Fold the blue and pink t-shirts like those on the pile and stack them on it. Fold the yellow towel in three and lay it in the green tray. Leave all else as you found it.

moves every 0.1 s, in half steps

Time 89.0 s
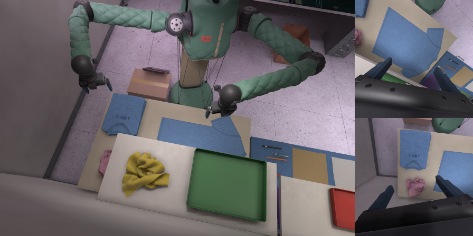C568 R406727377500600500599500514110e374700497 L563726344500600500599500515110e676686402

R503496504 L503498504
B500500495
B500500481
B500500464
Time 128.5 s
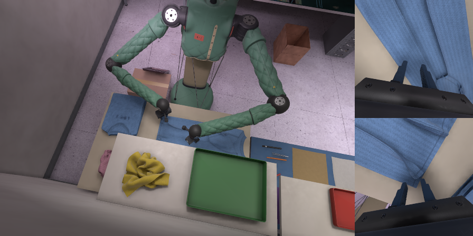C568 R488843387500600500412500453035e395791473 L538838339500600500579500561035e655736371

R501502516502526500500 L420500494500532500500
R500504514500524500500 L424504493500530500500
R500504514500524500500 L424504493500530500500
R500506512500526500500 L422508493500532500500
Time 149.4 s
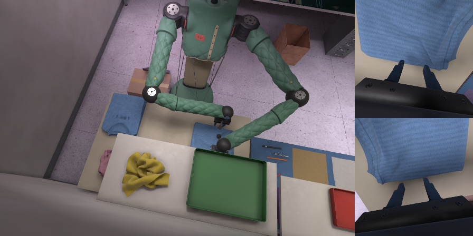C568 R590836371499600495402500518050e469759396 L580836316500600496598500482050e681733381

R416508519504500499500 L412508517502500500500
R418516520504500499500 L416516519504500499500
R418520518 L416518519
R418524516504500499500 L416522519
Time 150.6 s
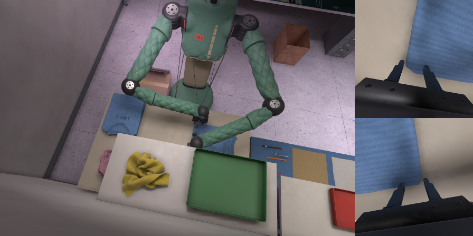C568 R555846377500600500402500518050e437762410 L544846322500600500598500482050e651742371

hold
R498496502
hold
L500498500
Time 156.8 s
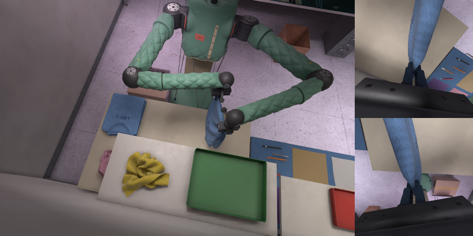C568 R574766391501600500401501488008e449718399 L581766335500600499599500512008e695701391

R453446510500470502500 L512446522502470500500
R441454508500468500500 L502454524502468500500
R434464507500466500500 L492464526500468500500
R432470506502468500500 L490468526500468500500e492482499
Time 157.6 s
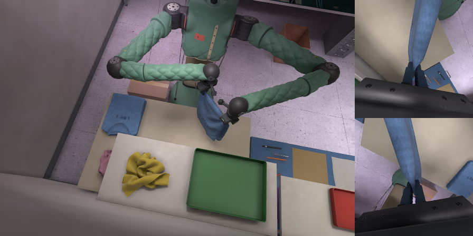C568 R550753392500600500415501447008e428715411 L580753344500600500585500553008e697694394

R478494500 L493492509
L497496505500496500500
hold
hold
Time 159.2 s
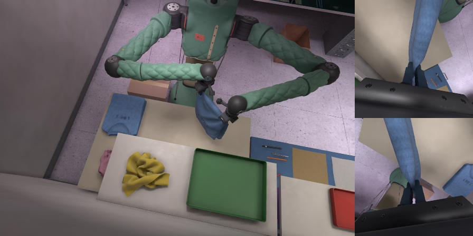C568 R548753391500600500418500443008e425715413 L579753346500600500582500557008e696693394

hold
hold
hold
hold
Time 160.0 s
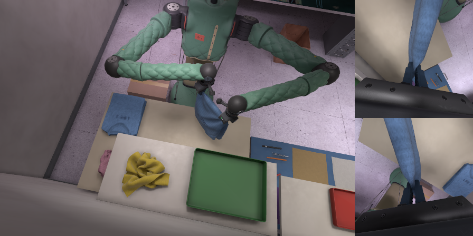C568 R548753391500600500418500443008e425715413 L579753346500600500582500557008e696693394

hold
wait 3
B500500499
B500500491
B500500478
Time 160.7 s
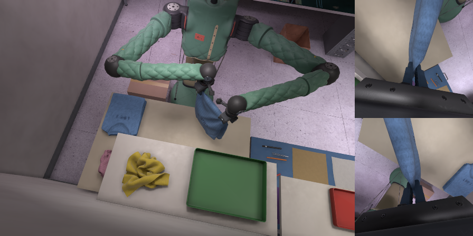C568 R547753391500600500417500444008e424715414 L578753345500600500583500556008e695693393

B500500464
R494496503 B500500451
B500500440
B500500432
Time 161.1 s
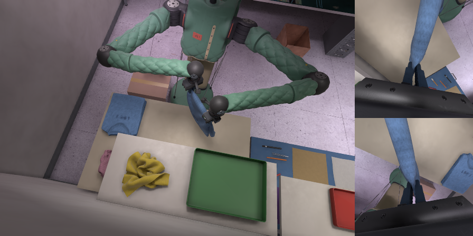C568 R528753395500600500411500455008e410715433 L553753345500600500589500545008e676693377

B500500424
B500500422
B500500424
B500500425
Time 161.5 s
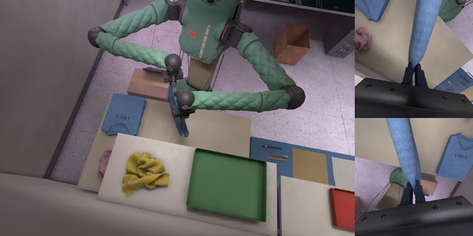C568 R500753406500600500403500475008e393715469 L514753352500600500597500524008e640693357

B500500433
B500499443
B500499456
R503498504500502500500 B500500470
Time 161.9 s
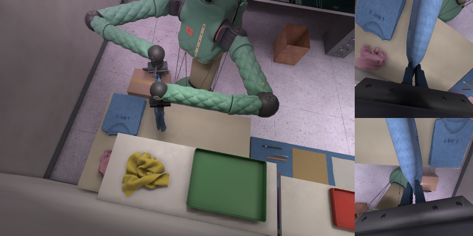C568 R480753418500600500400500491008e385715497 L485753363500600500600500508007e611693347

B500500485
R504496499
hold
hold
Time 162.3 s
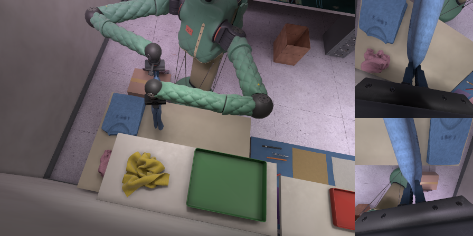C568 R478752421500600500400500494008e384715502 L481753365500600500600500506007e606693346

R499498504
Re497500505
hold
hold
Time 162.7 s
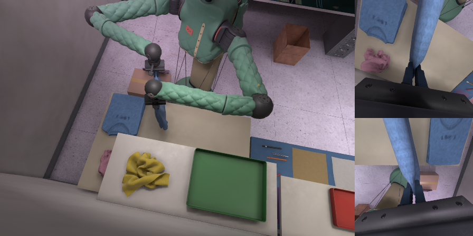C568 R477753421500600500400500494008e384714503 L480753365500600500600500506007e606693346

hold
hold
hold
R499498504
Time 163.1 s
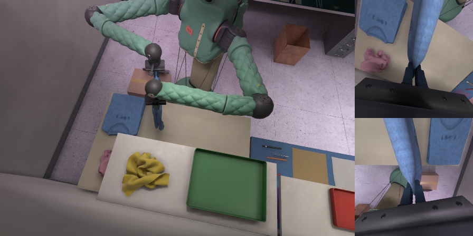C568 R478753420500600500400500494008e384714503 L481753365500600500600500506007e606693346

hold
hold
R486496500500496500500 L494496503500496500500
R467496498500490500500 L488496500500490500500
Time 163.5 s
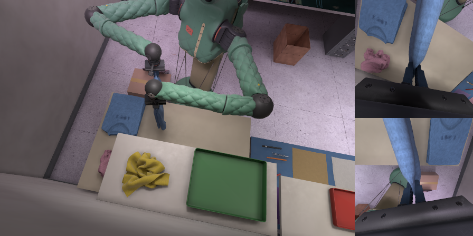C568 R477753420500600500400500493008e384714503 L480753365500600500600500507007e606693346

R444496495498482500500 L477498498500482500500
R430498494498478500500 L471498497500478500500
R421498489498476502500 L469498497500476500500
R421498487500476502500 L469496497498476500500
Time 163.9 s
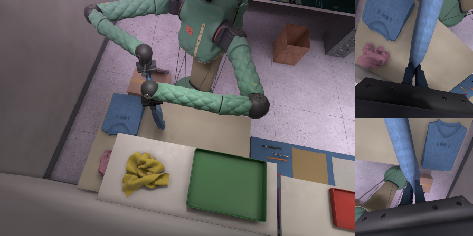C568 R463753418500600500402500479008e381717511 L475753364500600500598500521007e601692346

R424498485500476502500 L471496497498474500500
R426496482498476502500 L473496497498474502500
R425496479498474502500 L471496497498474502500
R427496478498474502500 L471496497498476502500e458494503
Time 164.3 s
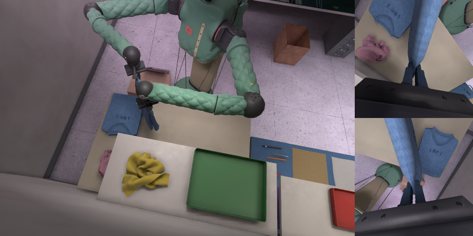C568 R447753414499600500408499462008e379718517 L469753363499600499592501539007e595691346

R427498476498476502500 L469496497500476502500
R426498474498476502500 L469496497500476502500
R428498472498476502500e500504500 L469498497498476502500
R428498470498474502500 L469496495498474502500
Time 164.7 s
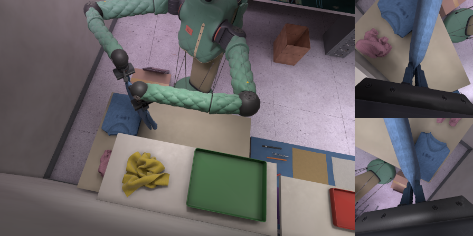C568 R432753408498600499416498446008e378719520 L462753361498600499584502554007e589690347

R431496467498474502500 L469496497498474502500
R431496467498474502500 L469496495498474502500
R433496465496476503500 L467498496496476503500
R435498463496476503500 L467498498496476503500
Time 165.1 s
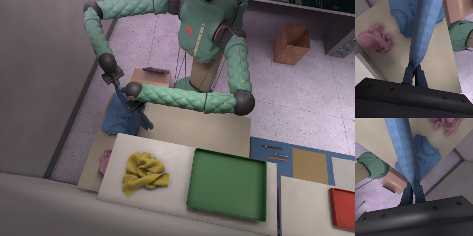C568 R417753401497600497427496432008e378719520 L455753360497600497573504568007e583689348

R435498463496474503500 L467496498498476502500
R436496460496474503500 L467496498498474502500
R434496459496476503500 L465498496498474502500
R436498460496476503500 L465498496496476503500
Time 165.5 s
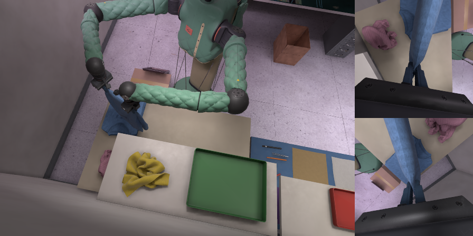C568 R403753392497600495440494420008e379720517 L448753359497600495560506580007e576688349

R436498460496476503500 L463498496496476503500
R438498456497474505500 L461496499496474503500e444496514
R439498452495474505500 L461498497494474503500e442498514
R441498451494476503500 L460496493494476503500
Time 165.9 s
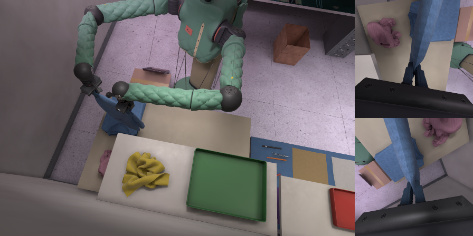C568 R390754382496600492455492411008e380720512 L440753358496600492545509589007e568686351

R444498449494476503500 L463500488494476503500
R450498444494476503500 L465500486494476503500
R456500437494478503500 L470500479494478501500
R464500431492480503500 L472500470494480501500
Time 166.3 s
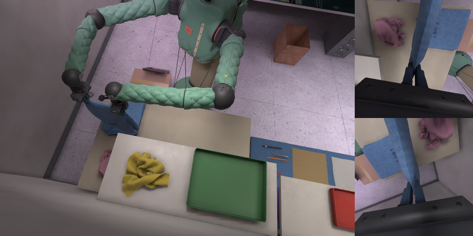C568 R378754371497599489471488405007e384720503 L432754354497599488529513595007e561685353

R473504430492484503500 L479504463494482503500
R477506429492486503500 L484508456494486503500
R487508439494490503500 L490508457494490503500
R492506457494494503500 L494506468496494501500
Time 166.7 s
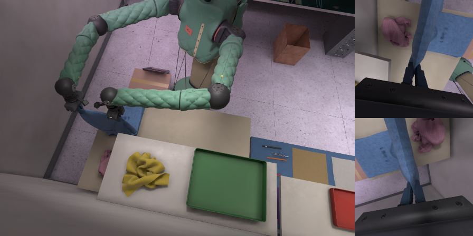C568 R373756357497599484480484403007e390720491 L427756346497599484520516597007e557687354

R498500478496496501500 L497500484496496501500
hold
hold
R503496504 L503496504
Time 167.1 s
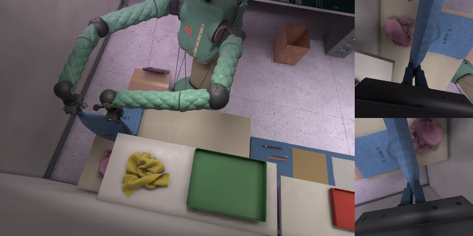C568 R372757354497599483482483403007e391720489 L427757344497598483518517597007e556687354

hold
hold
R504498499 L502498500
R506496499 L504498497
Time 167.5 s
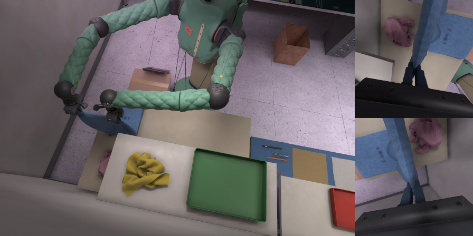C568 R372757353497598483482483403007e391720489 L427757343497598483518518597007e556687354

R506496499 L506498497
hold
hold
hold
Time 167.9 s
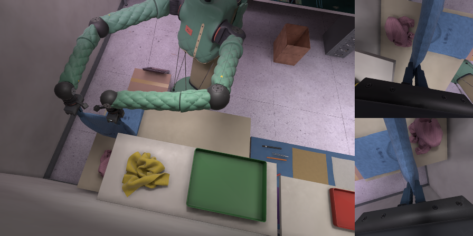C568 R373757353497598483482483403007e391720488 L428757343497598483518518597007e557687354

hold
hold
hold
hold
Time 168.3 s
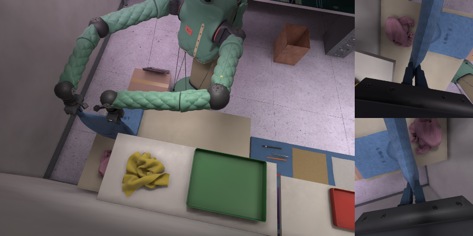C568 R373757353497598483482483403007e391720488 L427757343497598483518518597007e556687354

hold
hold
hold
hold
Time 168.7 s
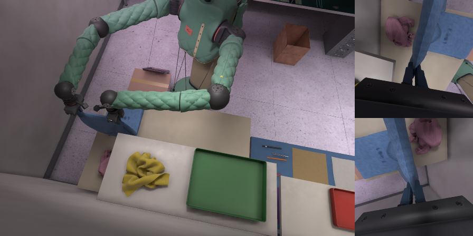C568 R373757353497598483482483403007e391720488 L427757343497598483518518597007e556687354

hold
hold
hold
hold
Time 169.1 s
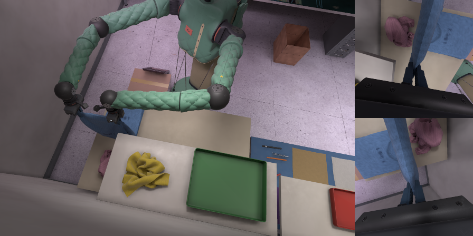C568 R373757353497598483482483403007e391720488 L427757343497598483518518597007e556687354

hold
hold
hold
hold
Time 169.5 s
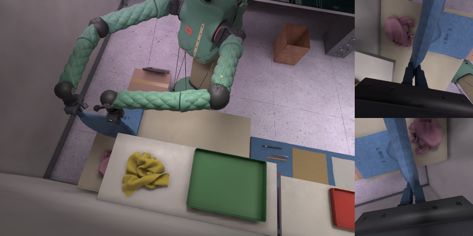C568 R373757353497598483482483403007e391720488 L427757343497598483518518597007e556687354

hold
hold
hold
hold
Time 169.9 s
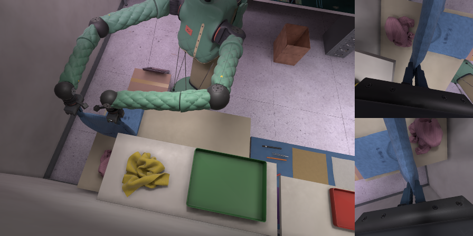C568 R373757353497598483482483403007e391720488 L427757343497598483518518597007e556687354

hold
hold
hold
hold
hold
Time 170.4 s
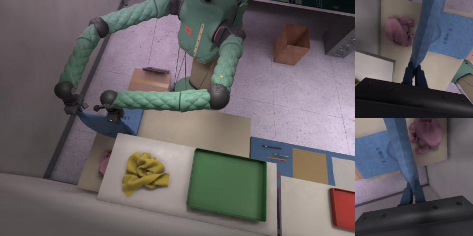C568 R373757353497598483482483403007e391720488 L427757343497598483518518597007e556687354

hold
hold
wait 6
R501510504 L501510504
R499526508496498501500 L499526508498498500500e474518504
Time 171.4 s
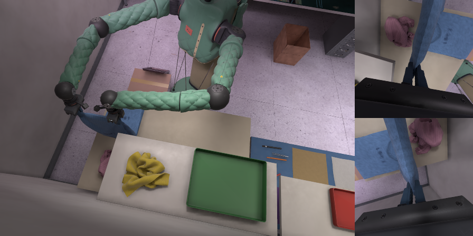C568 R373759353497598483482483403007e391721489 L427759343497598483518518597007e556688354

R498546514494498501500 L498546514496498501500
R498554521494500501500 L498554521494500501500
R502560532492500501500 L503560530492500501500
R507554539492500501500 L507554539490500502500
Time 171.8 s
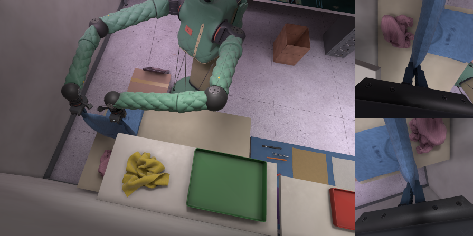C568 R372771358496597478482478404007e387728496 L427771347497598478518522596007e555690354

R509546549492500501500 L509546549490500504500
R511540553492500501500 L512540555492500503500
R512538555492500501500 L514538554492500501500
R512540555492498501500 L512538555494500501500
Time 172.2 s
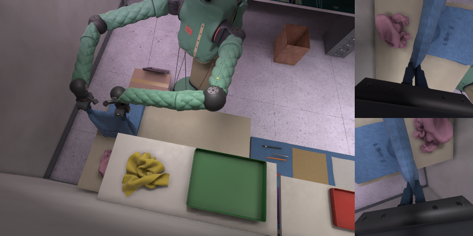C568 R374780369495596473482472406007e381734509 L429780358495596472518528594007e554692354

R512540555492498501500 L512542555494500501500
R511542553494500501500e488528547 L511542551494498501500
R513542553496500501500 L514544554
R513542553496500501500 L514542554496500501500e467520508
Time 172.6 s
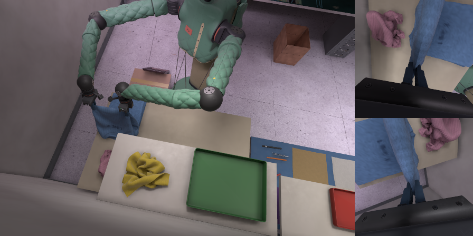C568 R376789380494595469483468407007e377739523 L431789369495595469517531594007e550694354

R514540554496500501500 L513540553494500501500
R514538554494500501500 L514540554
R514540554 L514540554496500501500
R513542553496498501500 L513540553496500501500
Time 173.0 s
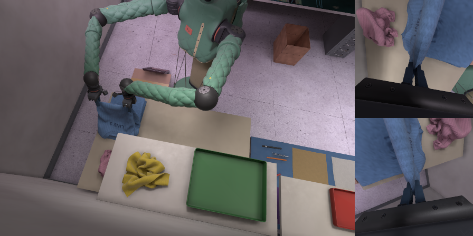C568 R378798391493594466483465408007e375743535 L433798381494594466517535592007e546696356

R513542553496498501500 L513542553496500501500
R514544554496500501500 L513546553496500501500
R513542553496500501500 L511544553496500503500
R511544551496500501500 L513542551496498503500e460528515
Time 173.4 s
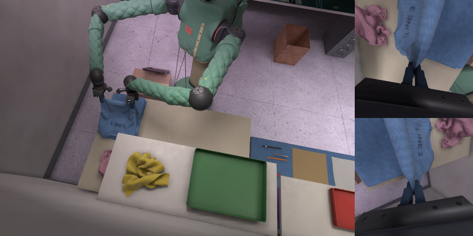C568 R380808402493593463483463409007e375748547 L435808391493593464517537591007e540700357

R513544549496500501500 L513544551496498501500
R513544551496500501500 L511544551494500501500
R513544551496500501500 L513548551
R511546549496500501500 L513546549496500501500
